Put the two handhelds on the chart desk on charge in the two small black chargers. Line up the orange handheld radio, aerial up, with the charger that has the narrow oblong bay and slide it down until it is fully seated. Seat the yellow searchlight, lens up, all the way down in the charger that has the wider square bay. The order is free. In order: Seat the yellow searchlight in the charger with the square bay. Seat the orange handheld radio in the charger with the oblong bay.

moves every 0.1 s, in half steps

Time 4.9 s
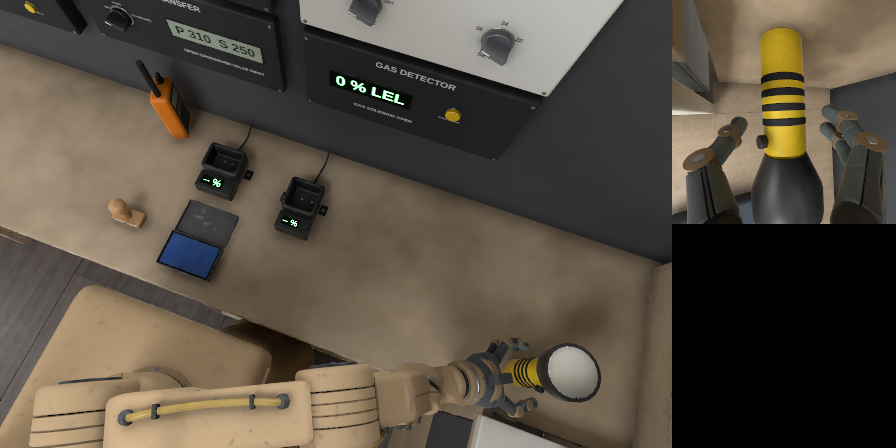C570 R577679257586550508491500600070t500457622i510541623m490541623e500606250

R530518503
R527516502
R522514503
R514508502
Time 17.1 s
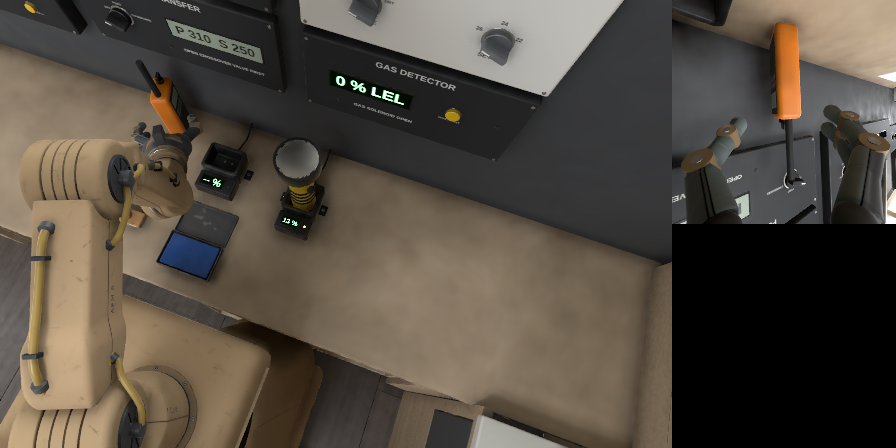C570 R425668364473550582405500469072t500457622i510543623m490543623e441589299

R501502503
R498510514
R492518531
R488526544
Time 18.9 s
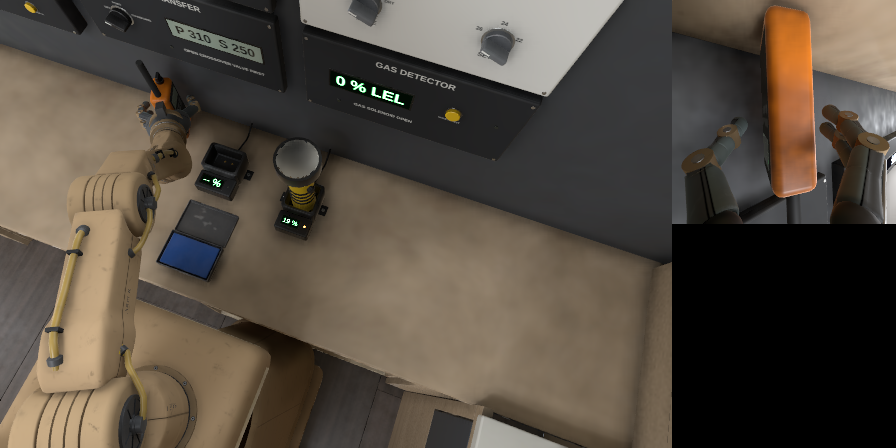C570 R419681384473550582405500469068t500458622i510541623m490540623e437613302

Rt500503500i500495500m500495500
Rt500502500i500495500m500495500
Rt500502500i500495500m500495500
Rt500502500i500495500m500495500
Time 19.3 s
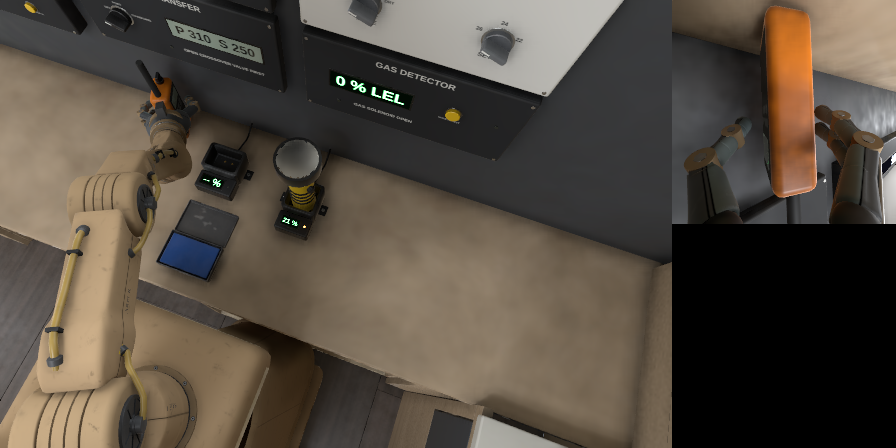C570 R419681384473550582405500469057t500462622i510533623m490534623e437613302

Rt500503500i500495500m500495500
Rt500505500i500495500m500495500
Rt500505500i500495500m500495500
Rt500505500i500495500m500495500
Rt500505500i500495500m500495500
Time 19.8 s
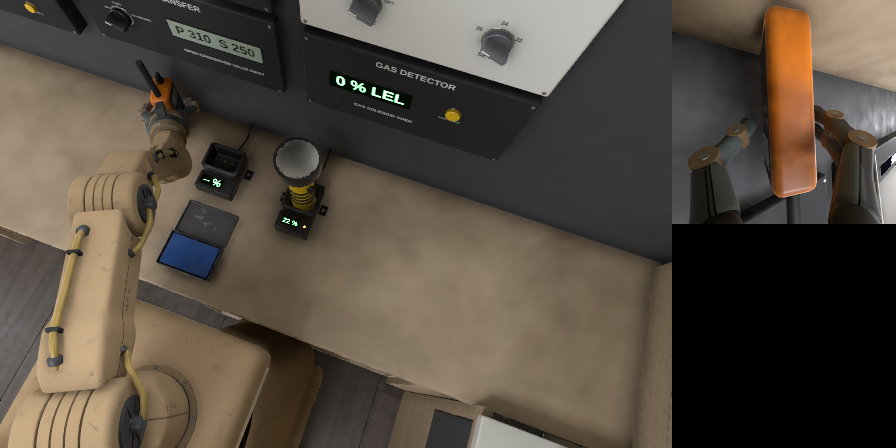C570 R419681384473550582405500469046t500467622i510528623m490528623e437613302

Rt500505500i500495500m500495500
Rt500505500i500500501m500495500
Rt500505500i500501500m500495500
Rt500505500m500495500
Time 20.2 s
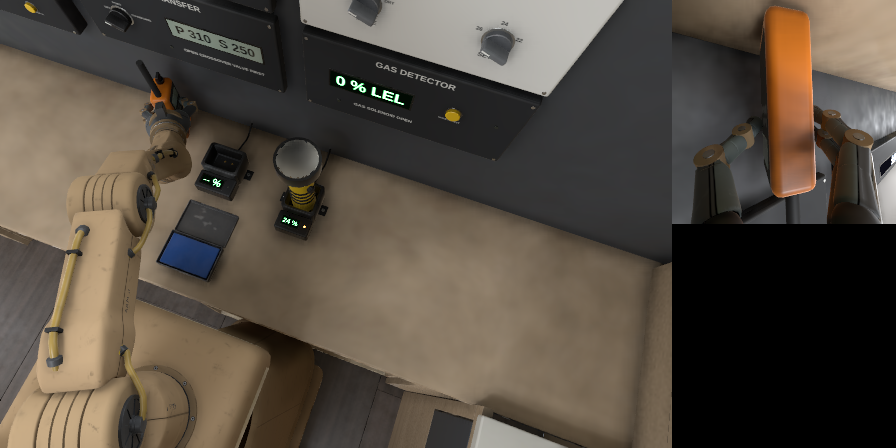C570 R419681384473550582405500469038t500472622i510526624m490523623e437613302

Rt500505500m500499500
Rt500506499i500494499m500494499
Rt500519493i500483496m500483494
Rt500531485i500474491m500473488
R502496501t500534482i500472490m500471487
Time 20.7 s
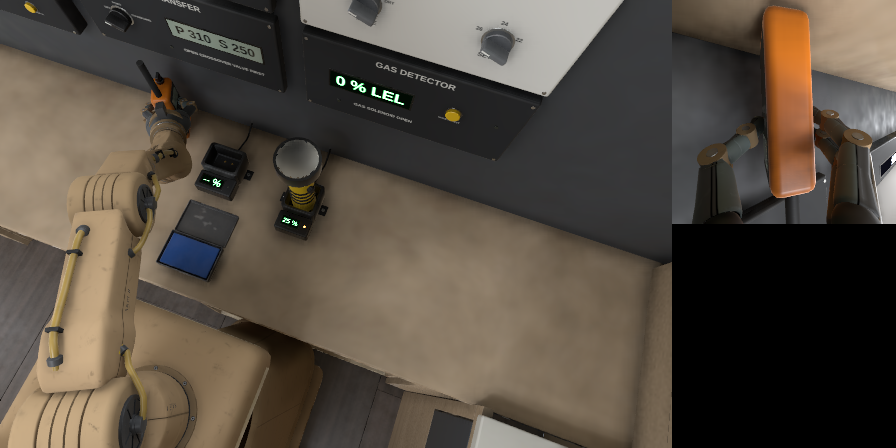C570 R419681384473550582405500469031t500477622i510524623m490521623e437613302

R500476500t500534482i500472490m500470487
R500456500i500473490m500471487
R503452499
R503458499
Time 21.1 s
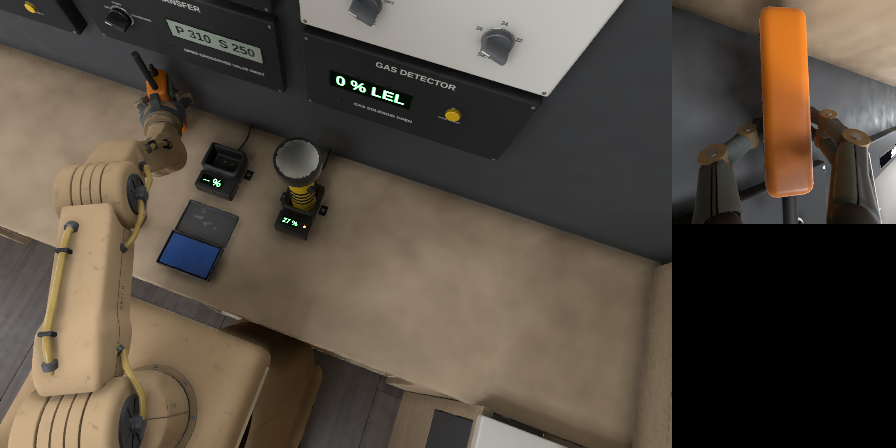C570 R419674384473550582405500469030t500478621i510522623m490521623e437605302

R503474499
hold
hold
hold
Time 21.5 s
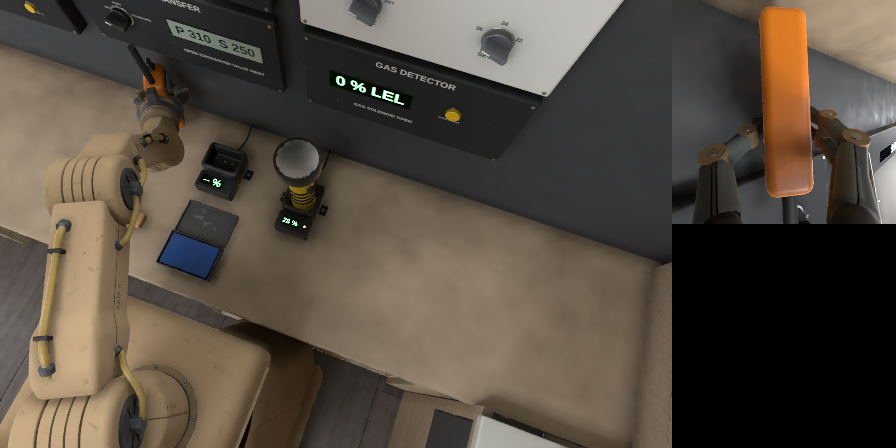C570 R419671384473550582405500469030t500478621i510522623m490521623e437602302

R501498496500508500500
R503500490500518500500
R502500486499526502500
R504500482500532500500
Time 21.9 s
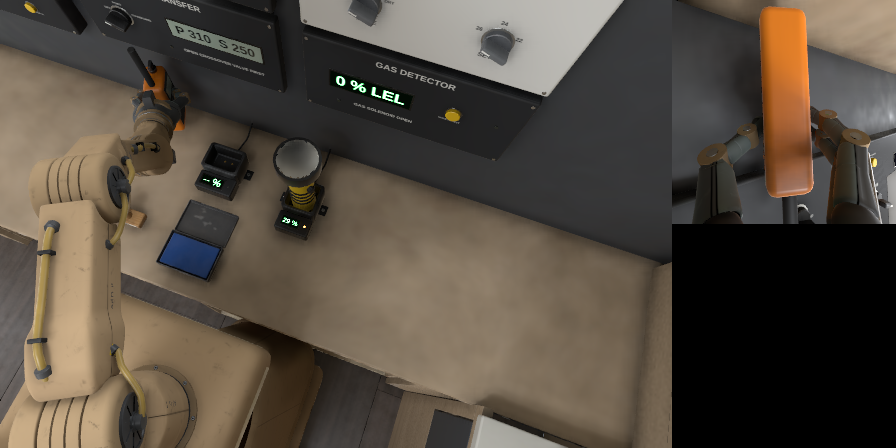C570 R419671383481550585402500478030t500478621i510522623m490521623e434601301

R506502481500536500500
R506502481500536500500
R504502482498536499500
R504502482498538499500
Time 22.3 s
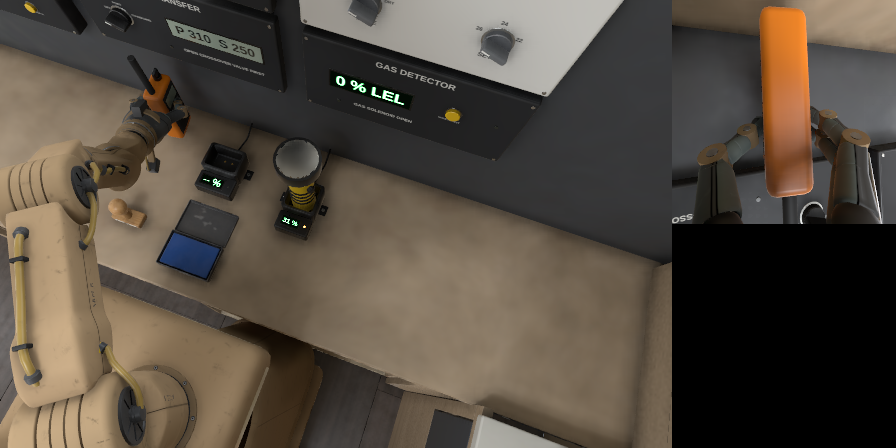C570 R421672379507550586400500509030t500478621i510522623m490521623e426600299

R504502482500538500500
R505502483500538500500
R505502483500536500500
R505500483499536502500
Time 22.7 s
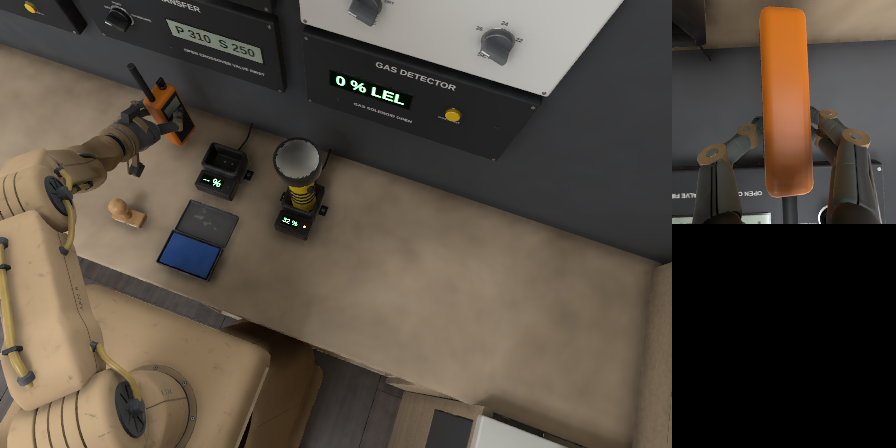C570 R422673375532551580407500536030t500478621i510522623m490521623e419604297

R505500483499536502500
R505502485500532500500
R504502487500526500500
R503500490499518502500
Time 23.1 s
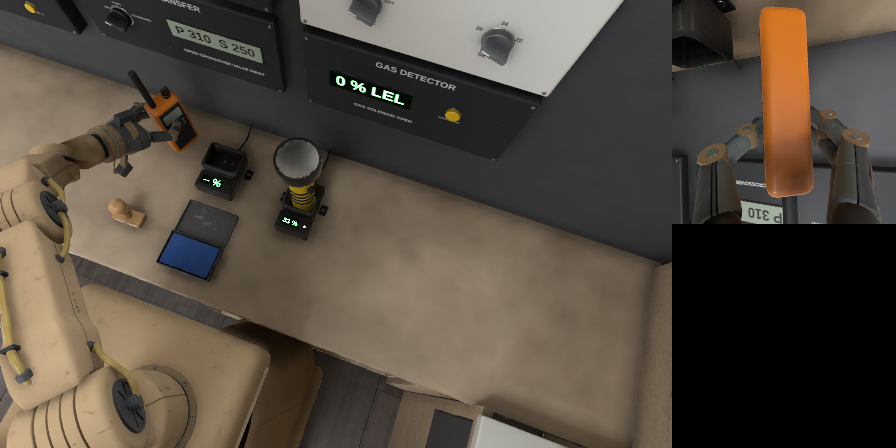C570 R423673371550551570419500558030t500478621i510522623m490521623e415610295

R502498494500508500500
hold
hold
R504512499
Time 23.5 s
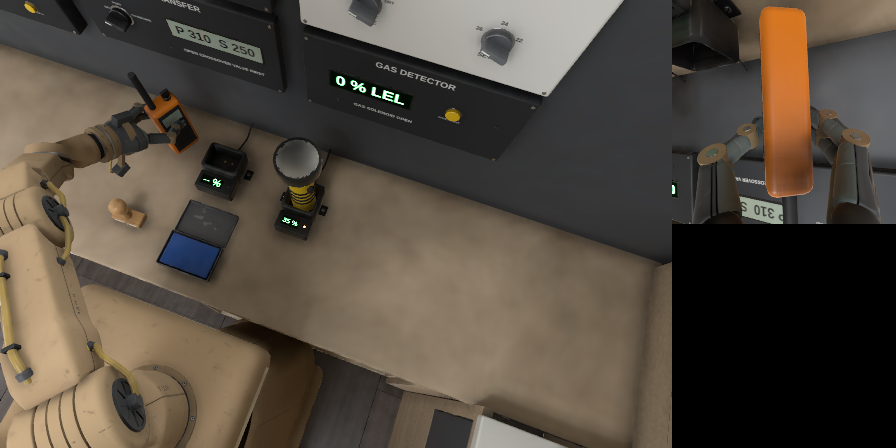C570 R423673371552551568421500561030t500478621i510522623m490521623e414612295

R505524497
R505526497
R503522497
R503518497
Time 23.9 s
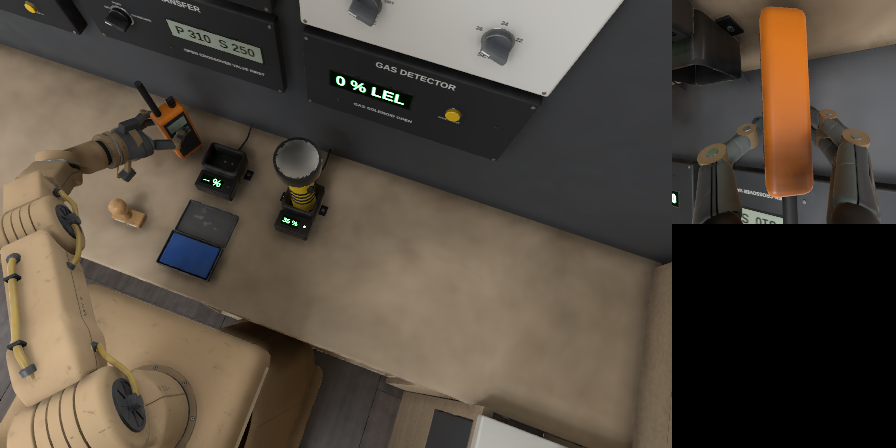C570 R424679371552551568421500561030t500478621i510522623m490521623e415618294

R503514499
hold
hold
R503500499t500526489i500480493m500477492
Rt500509497i500493498m500492498
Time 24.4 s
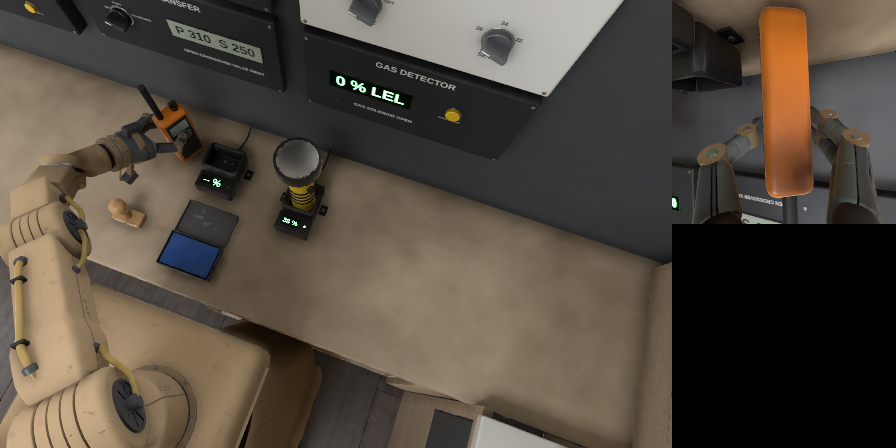C570 R424681370552551568421500561032t500476621i510524623m490522623e415620294

Rt500499500i500501500m500501500
Rt500499500i500501500m500501500
Rt500499500i500501500m500501500
Rt500498500i500502500m500502500
Rt500495500i500505500m500507500
Rt500487500i500511500m500513500
Rt500484501i500515500m500516500
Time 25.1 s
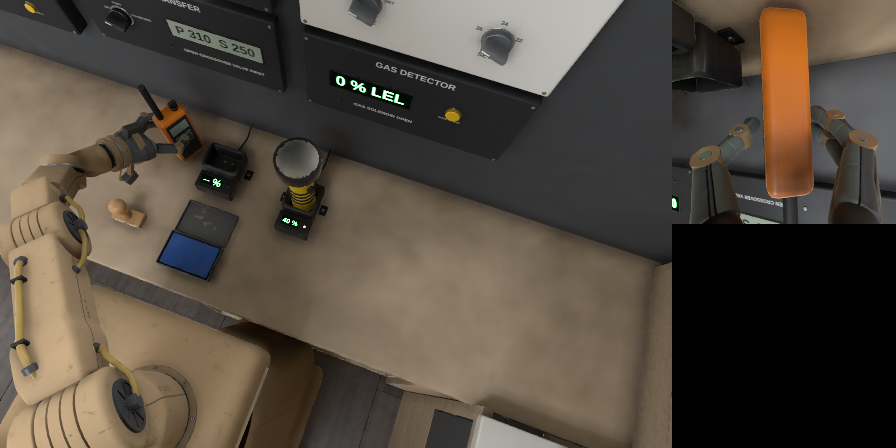C570 R424681370552551568421500561050t500467622i510531623m490532623e415620294

Rt500486501i500515500m500515500
Ri500510500
Rt500496500i500505500
hold
hold
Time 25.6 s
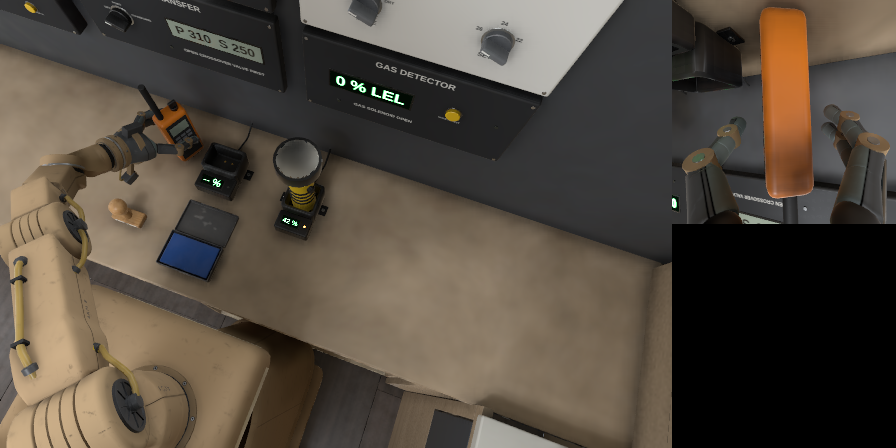C570 R424681370552551568421500561073t500456622i510543623m490544623e415620294

hold
hold
R502500501500492500500t500497500i500502500m500502500
R504498501500482500500t500492500i500508500m500508500
R505498497500474500500t500490500i500510500m500510500
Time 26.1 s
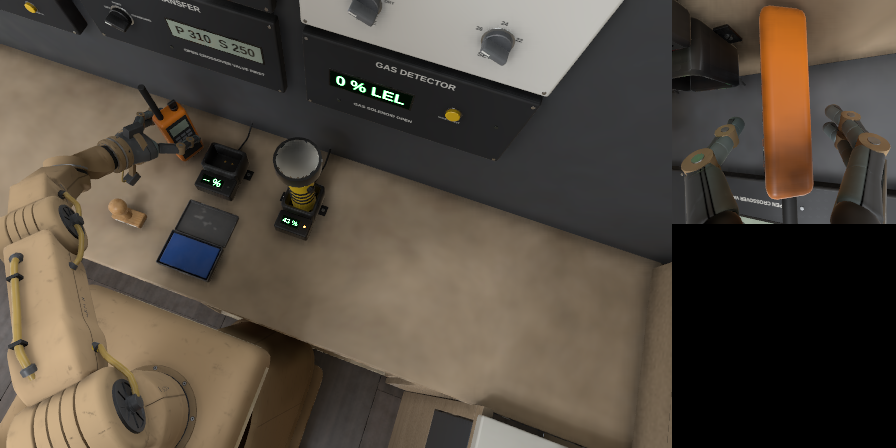C570 R424681371548551572417500555079t500453623i510546623m490546623e416616295

R505500497500468500500
R505500497500464500500
R505500497500462500500
R504500499500462500500
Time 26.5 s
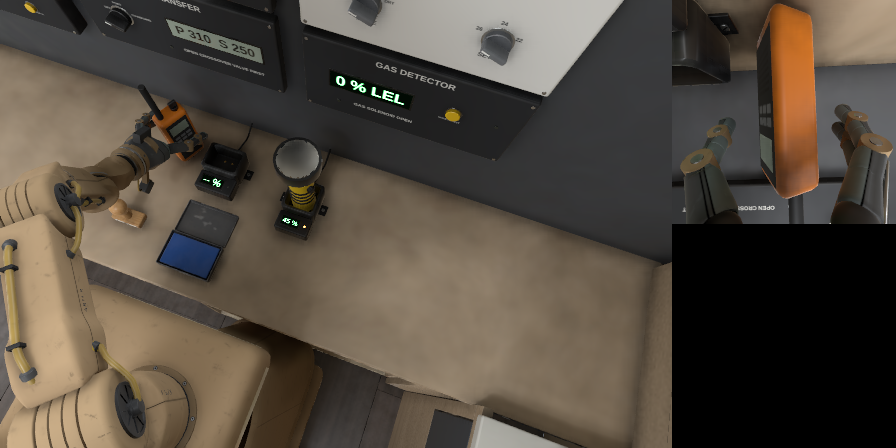C570 R424681371527551582405500531094t500446622i510553623m490554623e420607298

R504500501500462500500
R502500501500462500500
R502498501502462501500
R504498501501462503500
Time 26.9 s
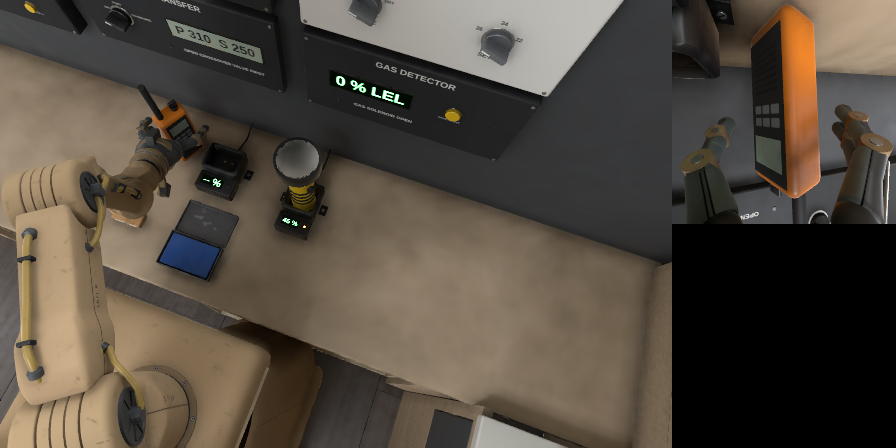C570 R424681371502551586400500503094t500445622i510554623m490554623e428604300

R504500499500462500500
R504500501500462500500
R504500501502462501500t500504500i500497500m500498500
R504500501502460501500t500506500i500495500m500496500
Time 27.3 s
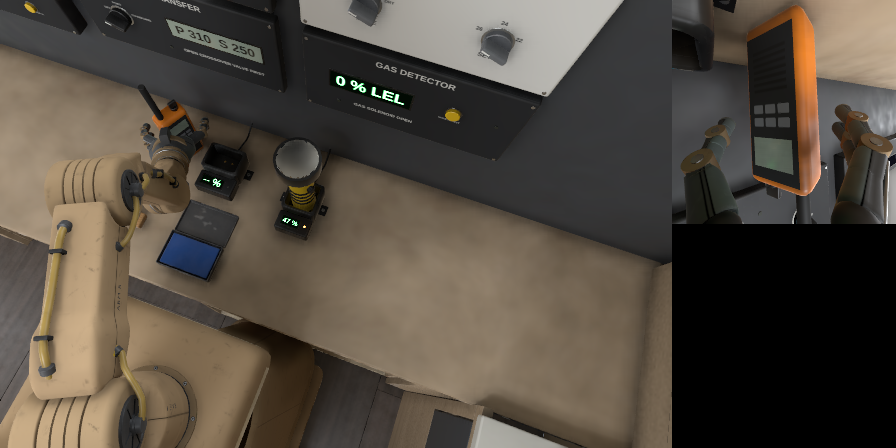C570 R424681371478550584403500474093t500446622i510553623m490553623e438604302

R502498501500460500500i500495500m500496500
R502498501500464500500i500496500m500496500
R504498501500466500500i500497500m500496500
R504500501500472500500t500501500
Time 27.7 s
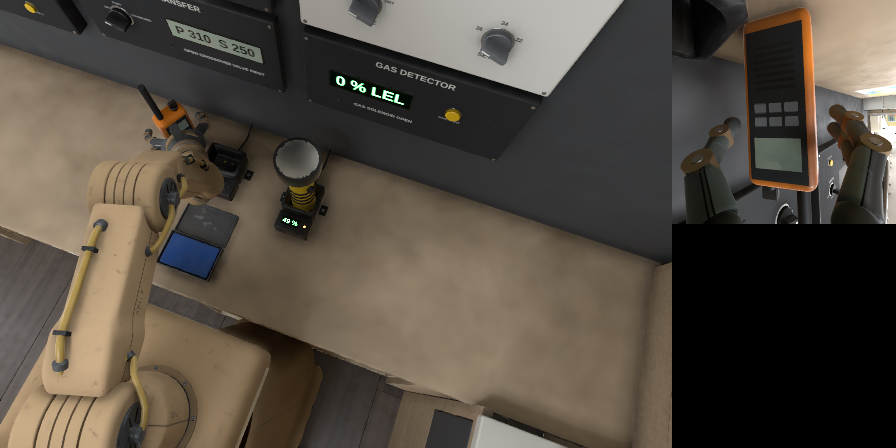C570 R424681371455550574414500448083t500451622i510548623m490548623e447606302

R503500499500480500500t500507501i500493501m500493501
R501500498t500500499i500499500m500499500
Rt500507500i500494500m500494500
Rt500498499i500503499m500502499
Rt500498500i500503500
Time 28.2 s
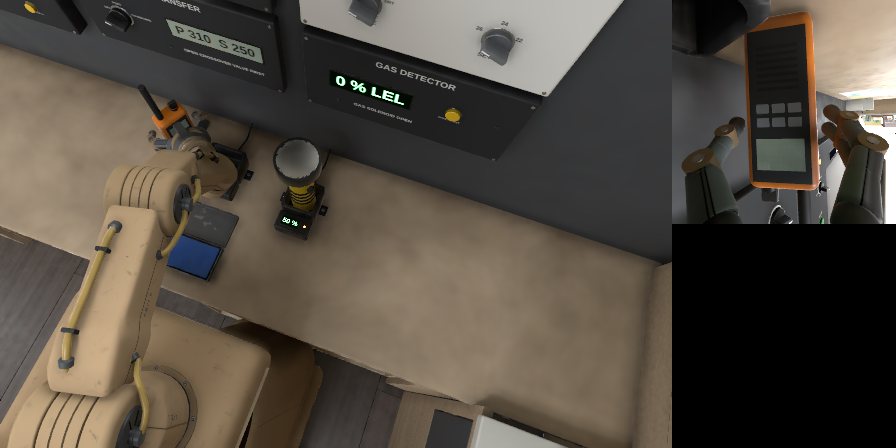C570 R424681371449550570419500441073t500456622i510543623m490543623e449608302

Rt500499500i500498500m500498500
Rt500505500i500495500m500495500
Rt500506500i500495500
Rt500505500i500495500m500495500
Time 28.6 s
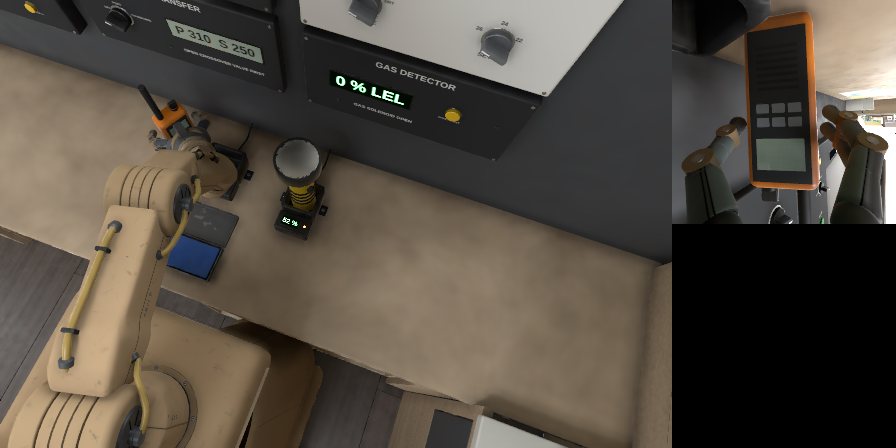C570 R424681371449550570419500441069t500458622i510541623m490541623e449608302

Ri500495500m500495500
Ri500495500m500495500
Rt500502500i500495500m500495500
Rt500503500i500495500m500495500
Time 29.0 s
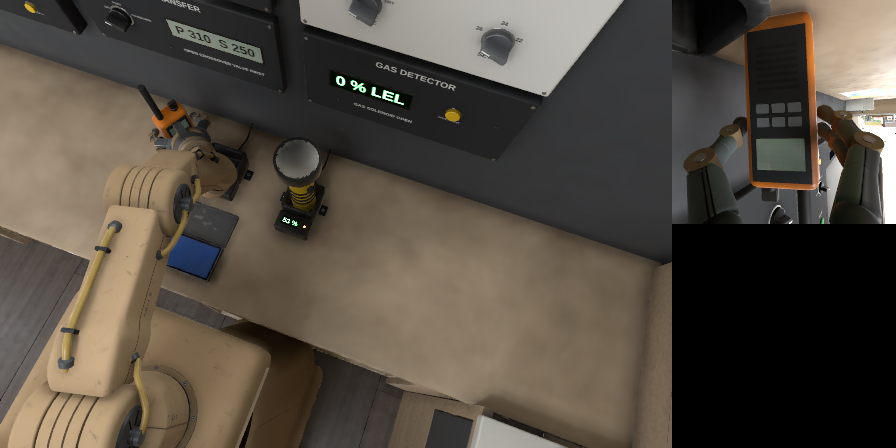C570 R424681371449550570419500441063t500460622i510537623m490536623e449608302

Rt500503500i500495500m500499500
Rt500503500i500495500m500501500
Rt500504500i500495500
Rt500506500m500495500
Rt500521496i500484497m500483497
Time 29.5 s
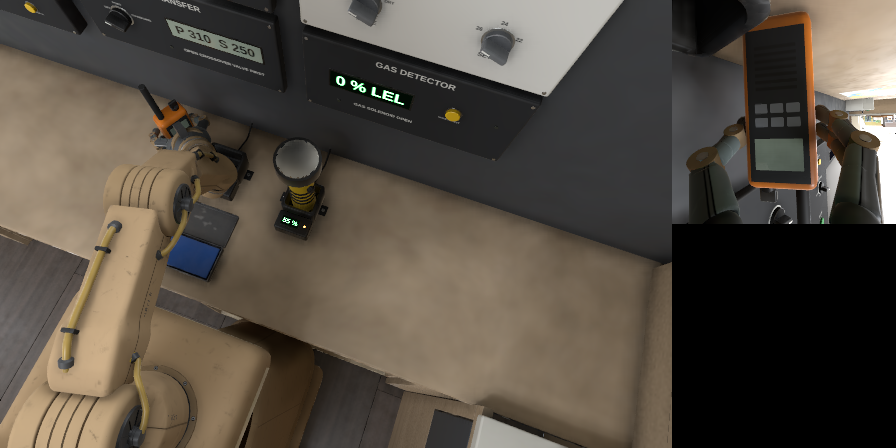C570 R424681371449550570419500441055t500464622i510533623m490534623e449608302

Rt500534490i500473493m500473494
R502496501t500537487i500469491m500471492
R503478499t500538485i500467489m500469491
R503458499t500537486m500468491
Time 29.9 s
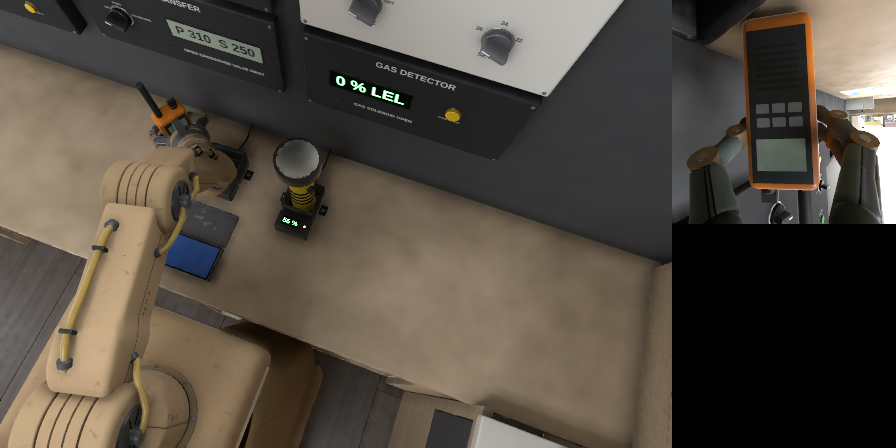C570 R424678371449550570419500441052t500466622i510532623m490533623e449606302

R503452499
R501458498
R501476498
hold
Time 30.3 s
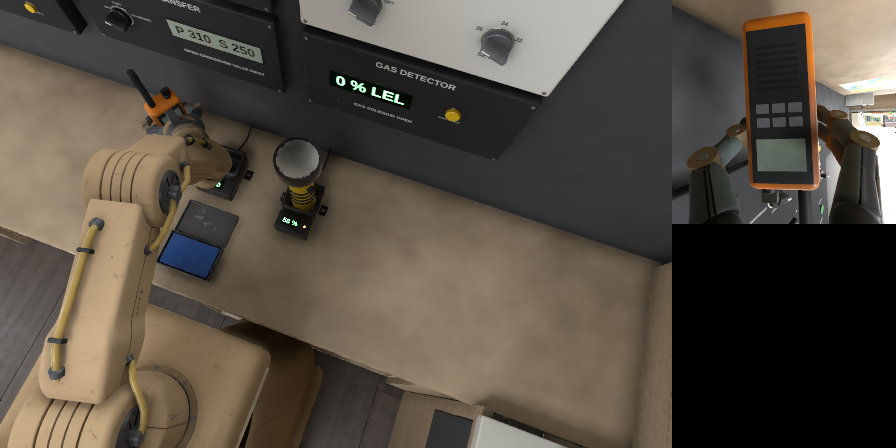C570 R424671371449550570419500441052t500466622i510532623m490533623e449598301

hold
hold
R505482497499506502500
R510466495499512502500
R516468490500522500500
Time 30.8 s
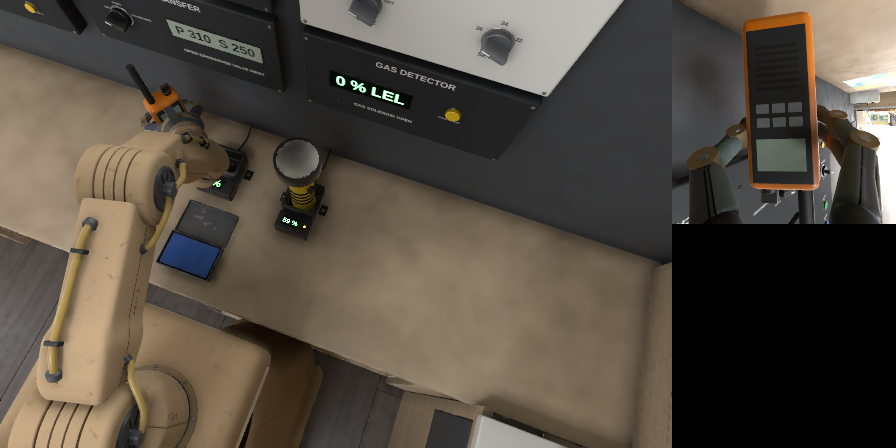C570 R424669371451550571417499444052t500466622i510532623m490533623e449594300

R521478488500530500500
R523486486500534500500
R523492486500536500500
R523494486500536500500
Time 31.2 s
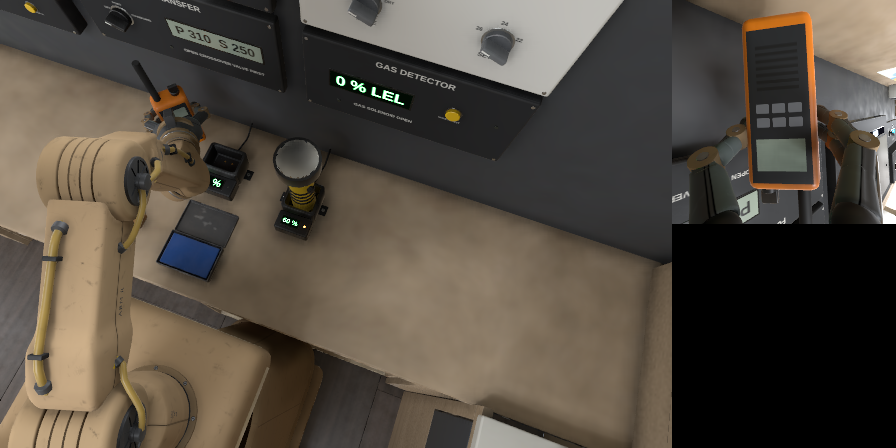C570 R430664368472550582405499468052t500466622i510532623m490533623e445587298

R523496486500536500500
R523496486499536502500
R523496488499536502500
R525496489500538500500
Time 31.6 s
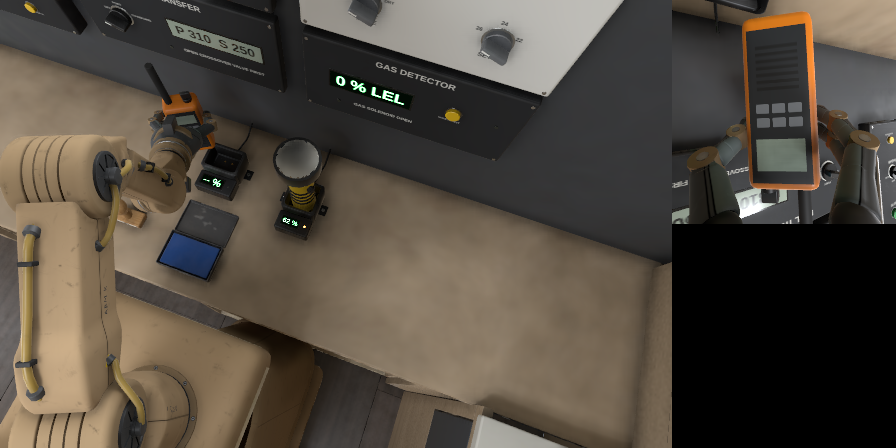C570 R435664366492550586400498492052t500466622i510532623m490533623e440585297

R523496488500538500500
R523496488500536500500
R523496488500536500500
R522496490499536502500
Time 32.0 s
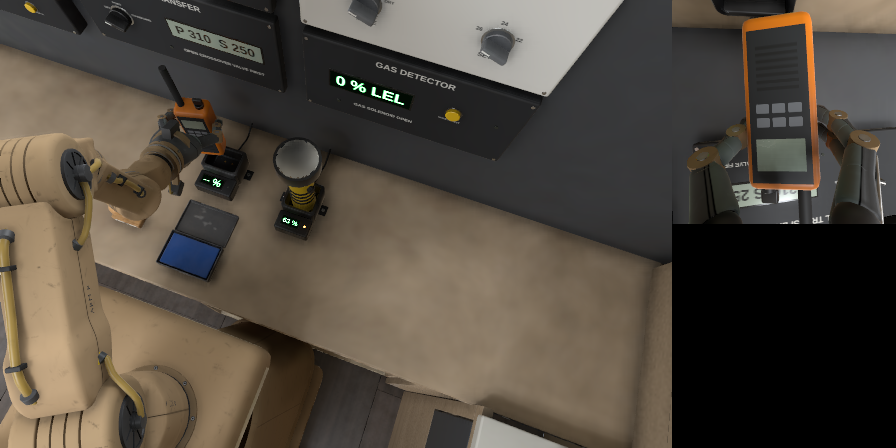C570 R441663363520551584403499523052t500466622i510532623m490533623e434584296

R519496492501532503500
R517496493502524501500
R512498495500518500500
hold
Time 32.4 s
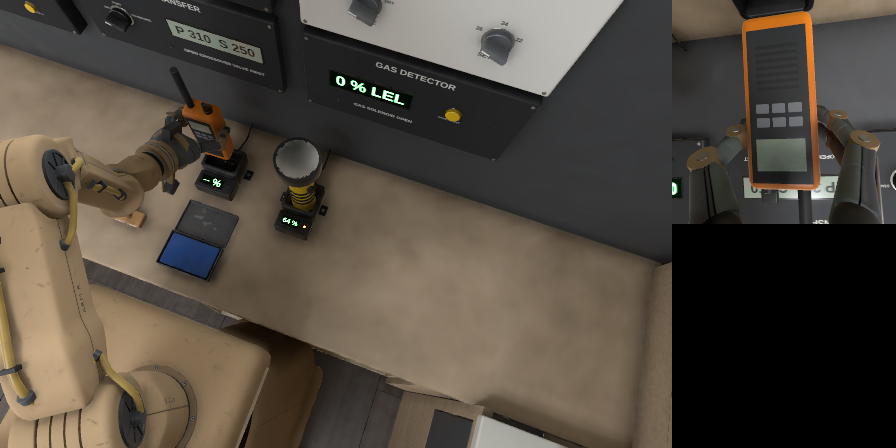C570 R445662361535551579409498542052t500466622i510532623m490533623e430584296

hold
R501498498
hold
R503502499
R505516497
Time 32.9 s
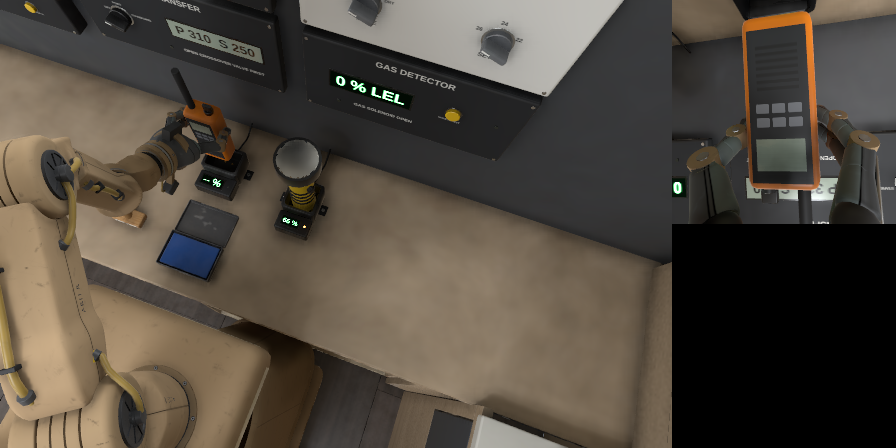C570 R445663361536551578410498543052t500466622i510532623m490533623e430585296

R505528497
R503528497
R503522497
R503520499
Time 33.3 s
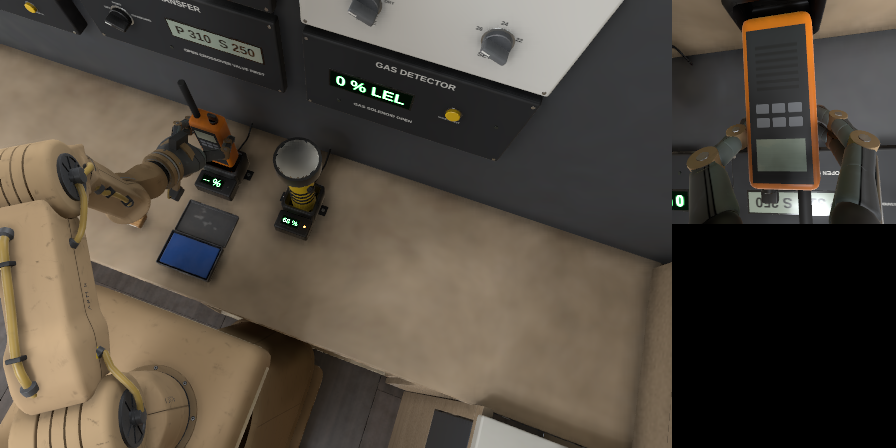C570 R445669361536551578410498543052t500466622i510532623m490533623e430590298

R503520499
R501524498
R501528498
R501528498
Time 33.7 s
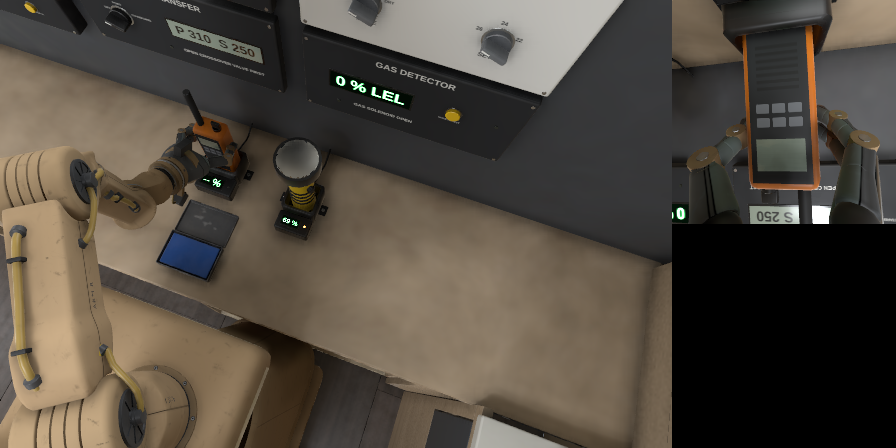C570 R445676361536550578410498543052t500466622i510532623m490533623e429595299

R503524499
R503514499
hold
hold
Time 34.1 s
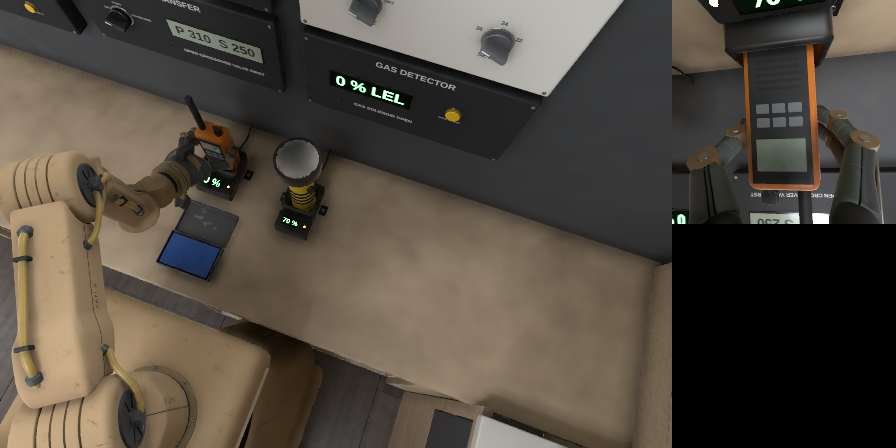C570 R445678360536550579410498543052t500466622i510532623m490533623e429598300

hold
R502502501t500529492i500474493m500475494
Rt500510499i500491499m500491499
Rt500499500i500501500m500501500
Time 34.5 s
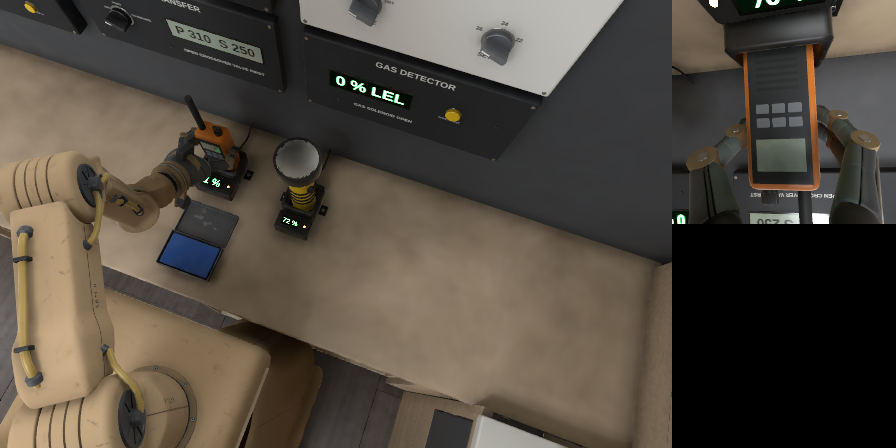C570 R445678360536550579410498543054t500465622i510533623m490534623e429598300

Rt500499500i500501500m500501500
Rt500499500i500502500m500502500
Rt500498500i500502500m500502500
Rt500495500i500506500m500505500
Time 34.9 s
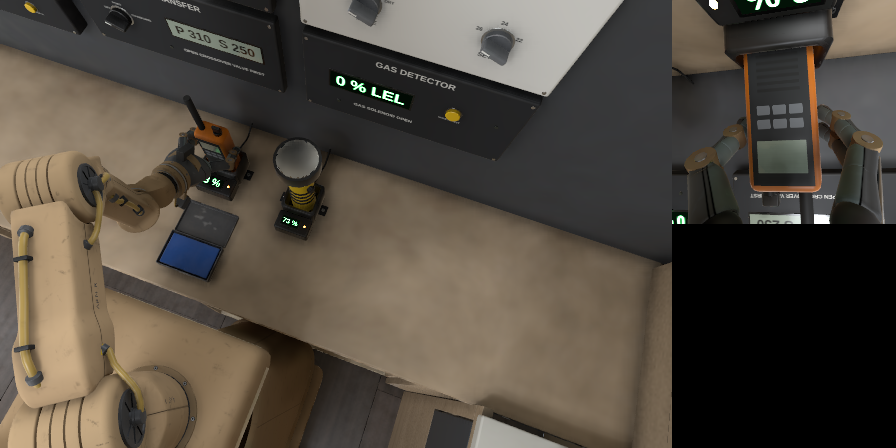C570 R445678360536551578410498543058t500463622i510535623m490536623e429599300

Rt500491500i500509500m500509500
Rt500493500m500507500
Rm500504500
Rm500501500
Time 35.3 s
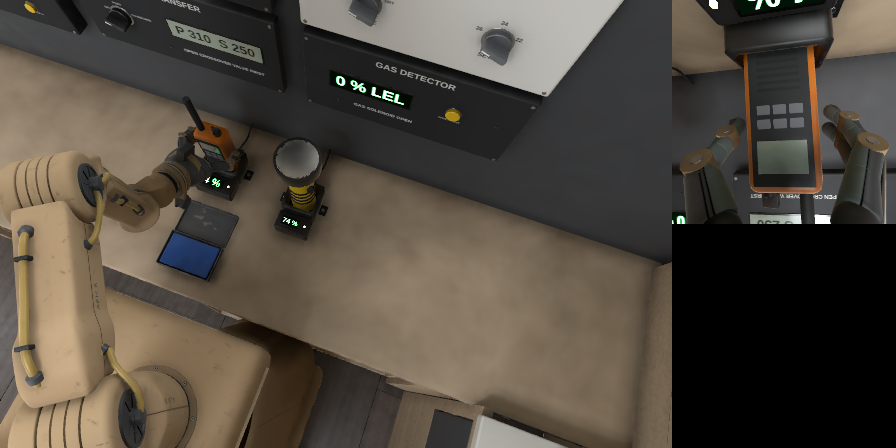C570 R445678360536551578410498543074t500456622i510543623m490544623e429599300

hold
R501498498t500499501i500501500m500501500
R493488483t500496501i500504500m500504500
R486478464
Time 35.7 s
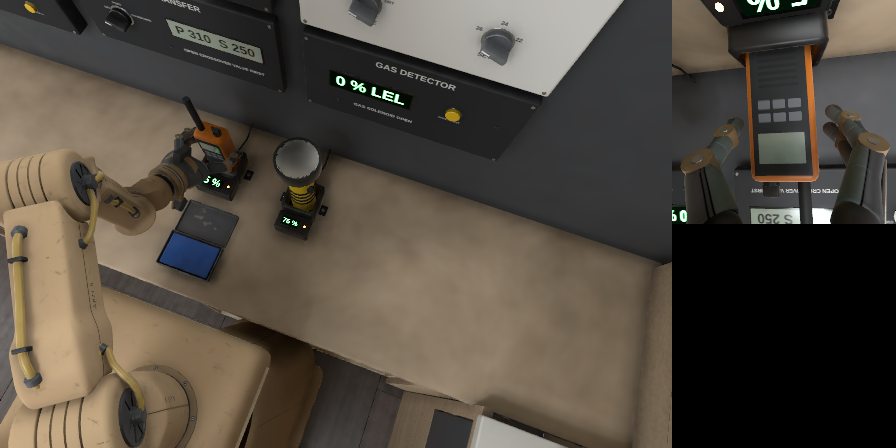C570 R444676358536551579409498542078t500453623i510546623m490546623e428597300

R480468450500502500500
R475462442
R472458436497500501500
R474458437493500502500
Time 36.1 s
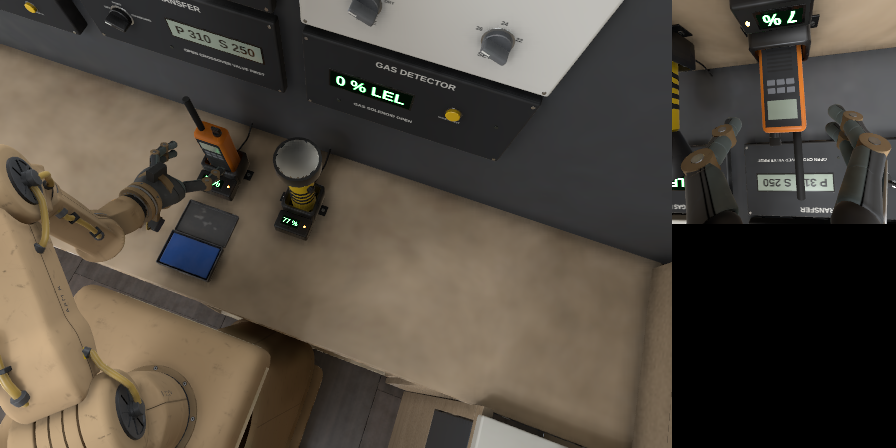C570 R438668344535552578410498543082t500451623i510547623m490547623e422587294

R476460442486502506500
R477464447478502510500
R485474462480500510500
R493484477485500508500
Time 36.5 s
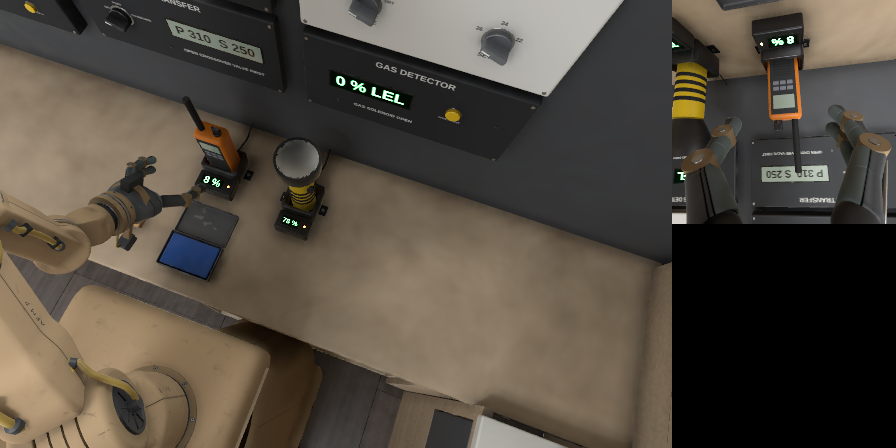C570 R433661335532563571410498543082t500451623i510547623m490547623e421573285

R497492491
hold
hold
hold
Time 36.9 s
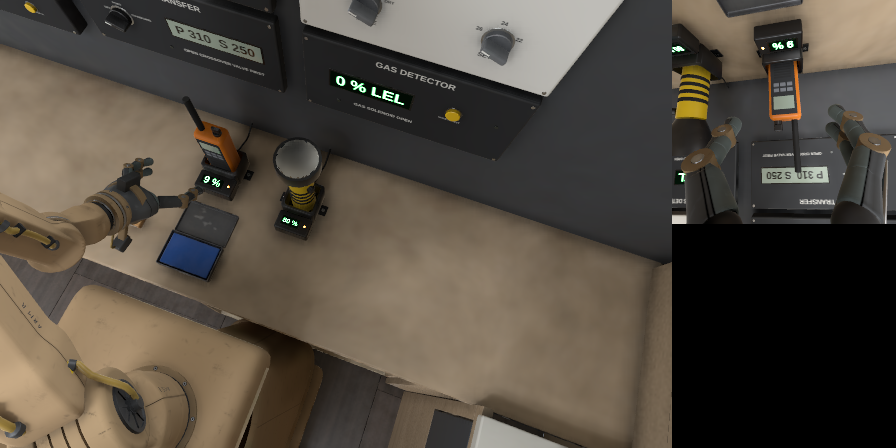C570 R433660333532566568410498543082t500451623i510547623m490547623e421571284

hold
hold
hold
hold
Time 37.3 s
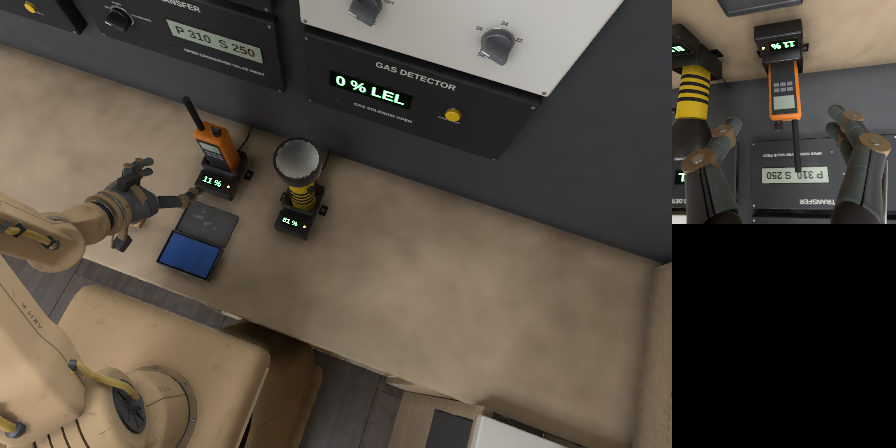C570 R433660333532566568410498543082t500451623i510547623m490547623e421571284

hold
hold
hold
hold
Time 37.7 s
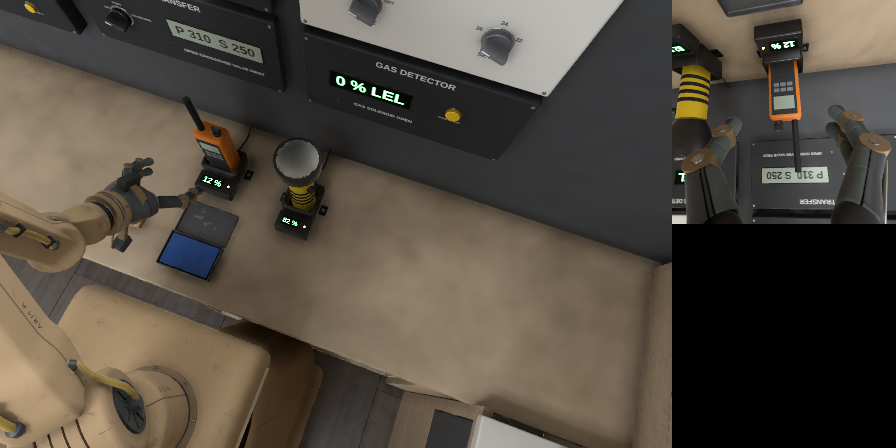C570 R433660333532566568410498543082t500451623i510547623m490547623e421571284

hold
hold
hold
hold
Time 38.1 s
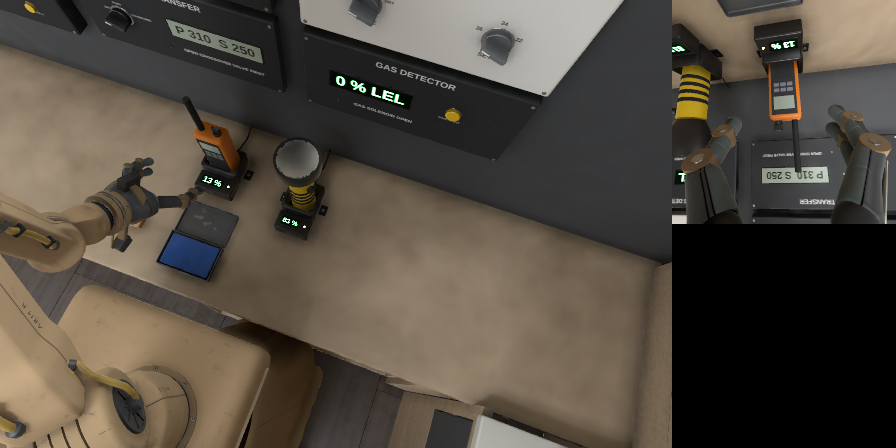C570 R433660333532566568410498543082t500451623i510547623m490547623e421571284

done
